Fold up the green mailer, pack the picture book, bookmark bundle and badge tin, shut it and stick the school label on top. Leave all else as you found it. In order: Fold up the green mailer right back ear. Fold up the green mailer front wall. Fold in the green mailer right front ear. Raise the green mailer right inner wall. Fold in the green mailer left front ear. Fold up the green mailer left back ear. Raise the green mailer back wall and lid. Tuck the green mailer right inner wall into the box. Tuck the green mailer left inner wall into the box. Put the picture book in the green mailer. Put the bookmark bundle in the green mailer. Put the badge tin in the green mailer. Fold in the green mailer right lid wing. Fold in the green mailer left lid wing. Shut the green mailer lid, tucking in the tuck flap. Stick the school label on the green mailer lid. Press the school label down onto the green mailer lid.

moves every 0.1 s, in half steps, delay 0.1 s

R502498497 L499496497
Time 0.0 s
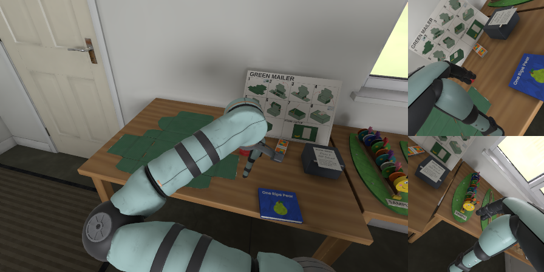C536 R629561305500600500551500586081t513490603i518589604m503590605e684513249 L538588352500600500448500414081t513510603i518411604m503410605e469573294

R500488496e496490495 L500488496e498486499
R497472494503500499500e490468485 L500472496503500499500e495462493
R496456491e485450478 L500454493e493442492
R498452492e486446480 L498450492e494436494
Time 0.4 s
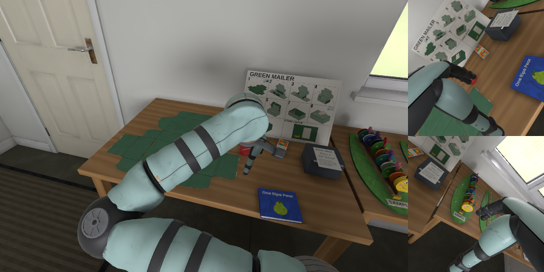C536 R629557305500600501551499586081t513490603i518589604m503590605e683510247 L538584352500600501448501414081t513510603i518411604m503410605e468570293

R502458497e489452487 L499458497e497438498
R505474503e492462493 L503472502e497448501
R506492506497500501500e496482500 L505490503497500501500
R505502503e499498502 L502500501
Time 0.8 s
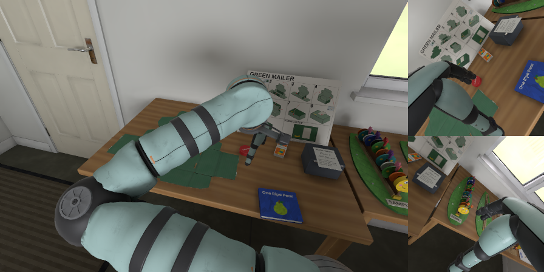C536 R629549304501600501552499586081t513490603i518589604m503590605e680499243 L538577351500600500448501414081t513510603i518411604m503410605e467557292

hold
hold
hold
hold
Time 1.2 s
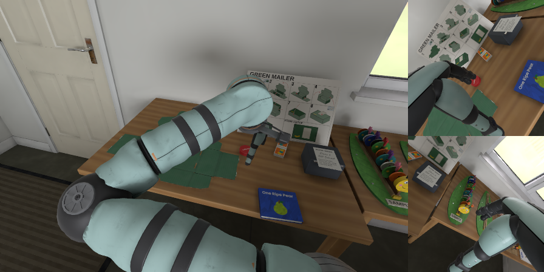C536 R630550305500600500552500586081t513490603i518589604m503590605e680498243 L538578352500600499448500414081t513510603i518411604m503410605e467556292

B499503501
B499509503
B498517505
B497524507
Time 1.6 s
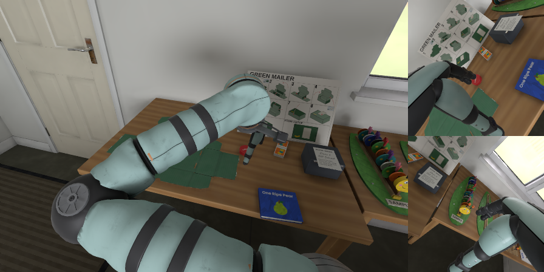C536 R628550306500600500551500586081t513490603i518589604m503590605e678498245 L535577352500600500449500414081t513510603i518411604m503410605e465556292

B496531508
B495538510
B494544512
L498498499 B493549514
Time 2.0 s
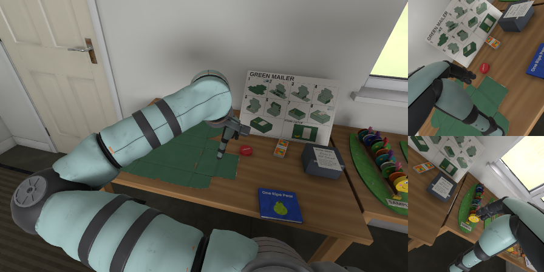C536 R611550313500600500549500587081t513490603i518589604m503590605e665498252 L517577357500600500451500413081t513510603i518411604m503410605e451556295

B493553515
R497496498 B492558516
B491562518
B491565519
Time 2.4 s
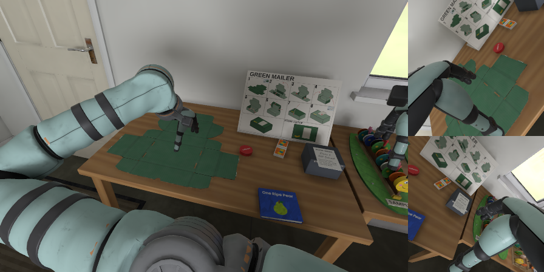C536 R583550324500600500544500590081t513490603i518589604m503590605e642498265 L488577363500600500455500410081t513510603i518411604m503410605e426556298

B491567519
B490569519
B490569520
B490569520
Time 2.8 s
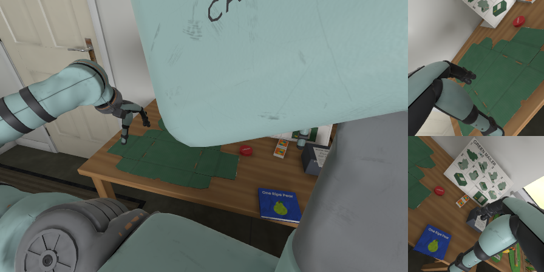C536 R548550336500600500539500592081t513490603i518589604m503590605e611498280 L451578369500600499461500408081t513510603i518411604m503410605e394556300

B490569519
B491568519
B491565519
B491562518
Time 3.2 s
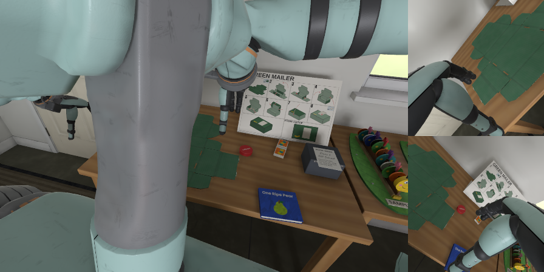C536 R513550346500600500533500594081t513490603i518589604m503590605e579498294 L413578373500600500466500406081t513510603i518411604m503410605e360556301

B492559516
B492554515
B493549514
B494544512
